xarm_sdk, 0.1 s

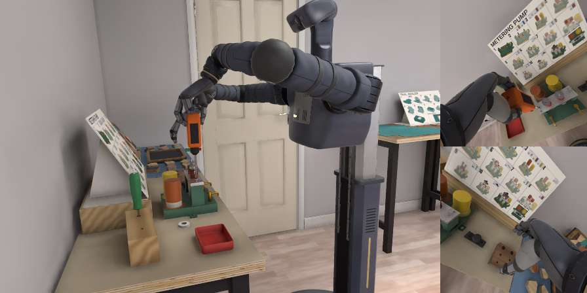R 489 -306 198, 0 0 -100, 100 2 0, 85, tips 15 -3 125, 21 96 125, 4 96 125, -13 98 121, -27 95 107. L 504 15 310, 0 0 -100, -100 -2 0, 36, tips 12 -21 124, 24 -72 125, 6 -73 125, -10 -43 56, -22 -42 50. Base. Camera 644 990 426, -22 -95 -20, -97 23 -5
right.set_servo_cartesian([489.1, -306.1, 198.5, 179.9, 0.0, 90.9])
right.set_gripper_position(750)
right.move_thumb(15.0, -3.4, 124.6)
right.move_index(20.8, 96.3, 125.1)
right.move_middle(3.6, 96.3, 125.2)
right.move_ring(-12.6, 97.7, 121.1)
right.move_little(-26.9, 95.3, 106.8)
left.set_servo_cartesian([504.2, 14.9, 309.9, 179.7, 0.1, -89.1])
left.set_gripper_position(318)
left.move_thumb(12.4, -21.4, 124.0)
left.move_index(23.5, -71.7, 125.0)
left.move_middle(6.3, -73.0, 124.5)
left.move_ring(-10.0, -43.1, 55.7)
left.move_little(-22.1, -41.5, 50.5)
base.move(0.0, 0.0, 0.0)

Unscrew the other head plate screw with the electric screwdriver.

right.set_servo_cartesian([490.6, -306.0, 197.8, 179.9, 0.0, 90.9])
right.move_thumb(14.9, -3.4, 124.6)
right.move_index(20.7, 96.5, 125.1)
right.move_middle(3.6, 96.5, 125.2)
right.move_ring(-12.6, 97.0, 121.5)
right.move_little(-27.5, 98.2, 105.4)
left.set_servo_cartesian([504.7, 15.8, 301.7, 179.2, 0.4, -89.1])
left.set_gripper_position(187)
left.move_thumb(16.6, -51.3, 115.2)
left.move_index(22.4, -56.2, 121.4)
left.move_middle(5.4, -58.6, 120.8)
left.move_ring(-10.2, -43.2, 55.6)
left.move_little(-21.8, -41.5, 50.4)
